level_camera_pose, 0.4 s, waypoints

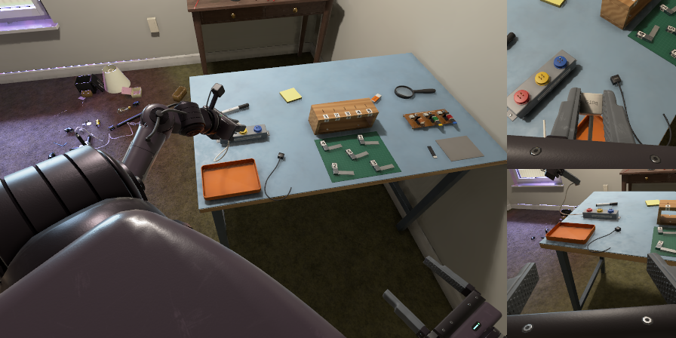R 304 549 135, -52 23 82, 85 2 53, 110. L -47 590 595, 53 65 55, 72 1 -70, 21. Camera 818, 0 81 59, 100 0 0
R576637284448523582585502553110 L488647399553565555572501430021

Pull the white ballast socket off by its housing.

L493649386567564538549500413000
